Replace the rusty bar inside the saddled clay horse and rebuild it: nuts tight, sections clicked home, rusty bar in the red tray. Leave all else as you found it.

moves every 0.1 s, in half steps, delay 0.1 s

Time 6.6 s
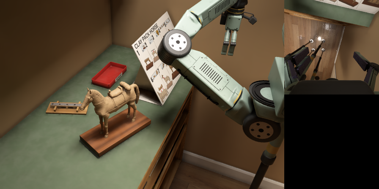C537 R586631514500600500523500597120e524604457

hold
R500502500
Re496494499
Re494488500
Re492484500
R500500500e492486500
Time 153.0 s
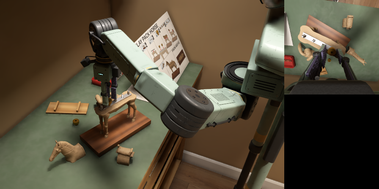C537 R470647447500600500481500402032e524601376

R502500499500382500500e502498499
R502500499499384498500e500498500
R500498500499382498500e494508501
R501500502500382500500e498502501
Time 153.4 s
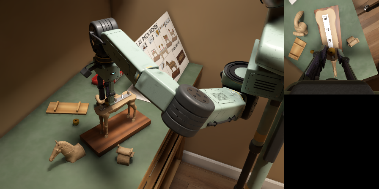C537 R470647446500600500564500424032e524600375

R501500502500380500500e500502500
R500498500500382500500e506486504
R498500501500408500484
R500500500500454500500
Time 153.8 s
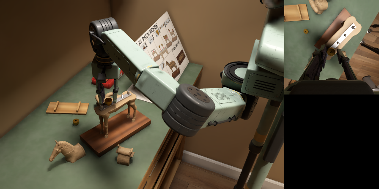C537 R470647447500600500600500500032e524600376

hold
hold
hold
hold
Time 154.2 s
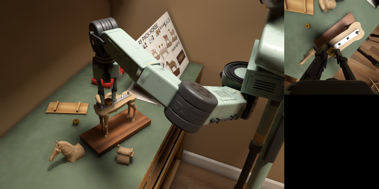C537 R470647447500600500599500512024e526598376

hold
R502500499499500498490
hold
hold
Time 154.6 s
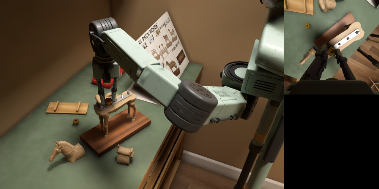C537 R470647447500600500599500512023e526598376

hold
hold
R502500499500550500500
R502500499500600500500
R502500499500620500500
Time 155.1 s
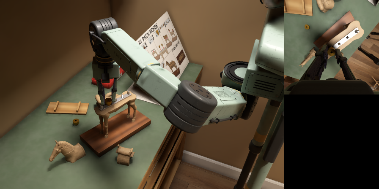C537 R470647447500600500600500498023e525599376

R500500500500622500500e473552495
R500500500500616500500
R500500500500618500500e491518500
R500500500500616500500e502498499
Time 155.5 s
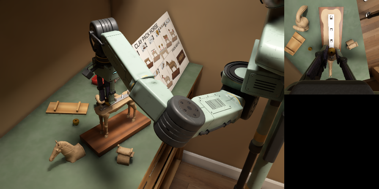C537 R470647447500600500559500420023e519610375

R498500501500620500500e502496499
R498500501502616499500e500500500
R498500501502616499500e498502501
R498500501500618500500e503494501
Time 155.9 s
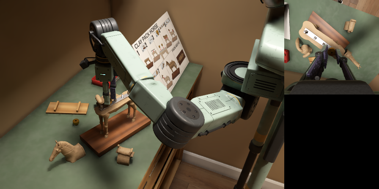C537 R470647446500600500475500403023e520609375

R499500503503618501500e498502501
R499500503502618499500e500500500
R499500503502620499500e495506503
R500500504502620499500e498502501
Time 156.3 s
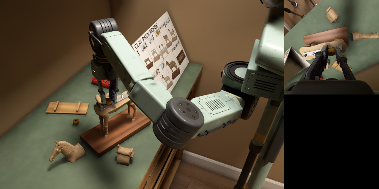C537 R470647446500600499409500459023e520609375

R500500504502620499500e496504502
R500500504502618499500e501494502
R502500504502620499500e498502501
R502500504502616499500e500500500
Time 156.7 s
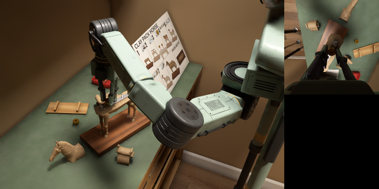C537 R470647446499600499411500546023e520609375

R502500504501620497500e498500501
R502500504502618499500e502498499
R504500503502616499500e498502501
R504500503500618500500e498502501
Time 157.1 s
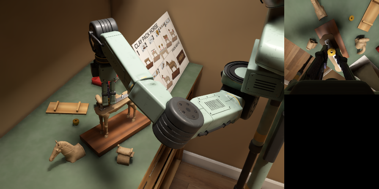C537 R470647446499600500480500598023e520609375

R504500503500612500515e494512501
R504500503499568498508
R503500501499524498500
hold
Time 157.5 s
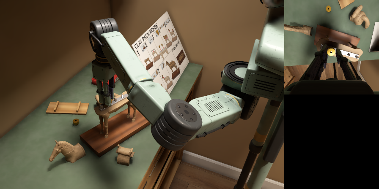C537 R470647447500600500552500586027e518611375

R500502500500492500500
R500500500500450500500
R500500500500404500500
R500500500500386500500e524456500
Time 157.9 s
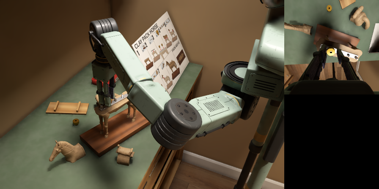C537 R470647447500600500538500592031e519610375

R500500500500384500500
R500498500500382500500e514474502
R499498498500382500500e509486500
R499500498500384500500e502500499
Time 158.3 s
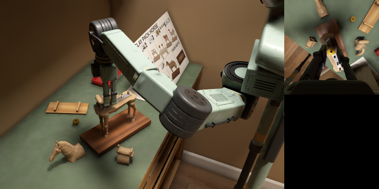C537 R470647447500600500453500588031e523602376

R500500500500380500500e502500499
R500500500500380500500e500500500
R500500500498384501500e499502498
R500500500498384501500e502498499
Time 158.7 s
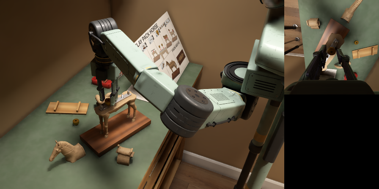C537 R470647447500600500402500518031e524601376

R500500500500382500500e500502500
R500500500500380500500e502498499
R500500500500382500500e500500500
R500498500500382500500e500500500
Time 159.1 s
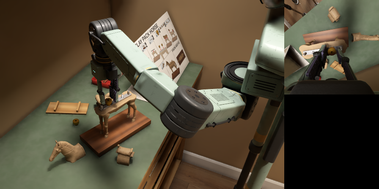C537 R470647447500600500424500435031e524601376

R500500500500382500500e502498499
R502500499500382500500e500500500
R502500499500382500500e503496501
R500500500500380500500e500500500
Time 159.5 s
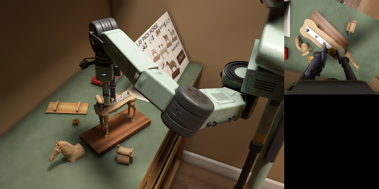C537 R470647447500600500502500400031e524601375

R500500500499382498500e494508501
R500500500499384498500e498500501
R500500500498382501500e498502501
R501498502498380501500e504492503
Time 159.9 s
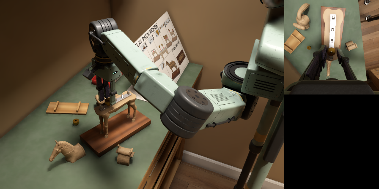C537 R470647447500600500580500440031e524601375

R501500502500392500485e508484503
R500500500500434500500
R500500500500474500500
hold
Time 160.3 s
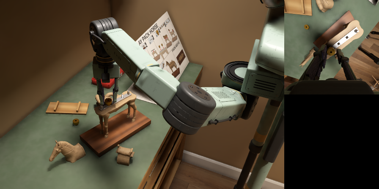C537 R470647447500600500600500509027e525599376

hold
hold
hold
R502500499502502499490
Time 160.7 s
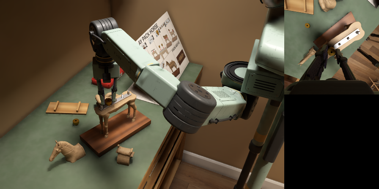C537 R470647447500600500599501512024e525598376

R502500499502510499500e495512498
R502500499500550500500
R502500499500594500500
R502500499500614500500
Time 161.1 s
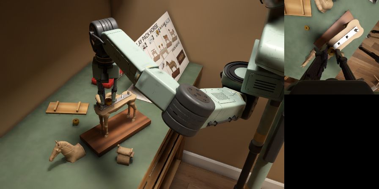C537 R470647447500600500600500495023e524601375

R500500500500620500500
R500500500500620500500e485526501
R500500500500616500500e492512502
R500500500500620500500e500498500
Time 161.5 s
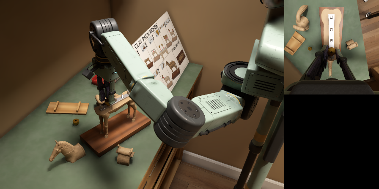C537 R470647447500600500561500420023e520609375

R500500500500616500500
R498500501500616500500e499498503
R499500503500618500500
R499500503500616500500e502498499
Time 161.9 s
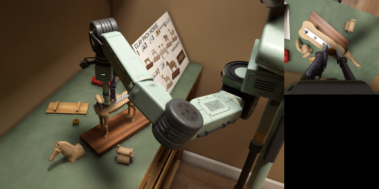C537 R470647446500600500475500403023e520609375

R499500503502616499500e503492501
R499500503502618499500e503494501
R499500503502620499500e498504501
R500500504502618499500e498502501
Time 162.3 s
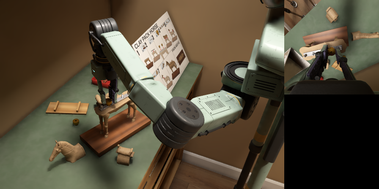C537 R470647446500600500409500459023e520609375

R500500504502618499500e502494499
R502500504502616499500e500500500
R502500504502620499500e498502501
R502500504502616499500e496504502
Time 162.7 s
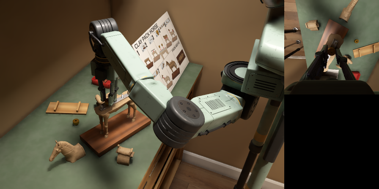C537 R470647446499600500411500546023e520609375

R502500504502620499500e498500501
R502500504500622500500e498504501
R502500504500618500500e503494501
R501500502500622500500e496504502
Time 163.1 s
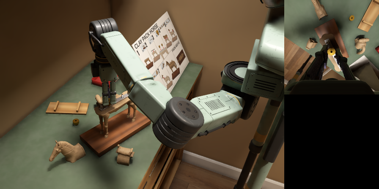C537 R470647447500600500478500598023e519610375

R501500502502614499500
R501500502502580499500
R501500502500542500500
R501500502500516500500
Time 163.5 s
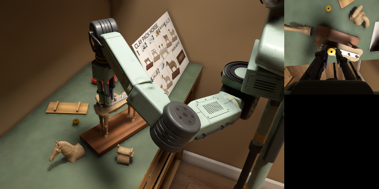C537 R470647447500600500553500585023e518613375

hold
hold
R501500502500500500514
R501500502500500500510
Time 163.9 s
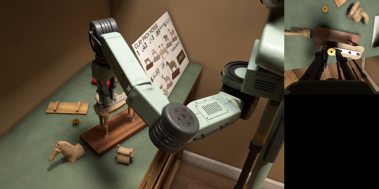C537 R470647447500600500558500581023e517614375

hold
hold
hold
hold
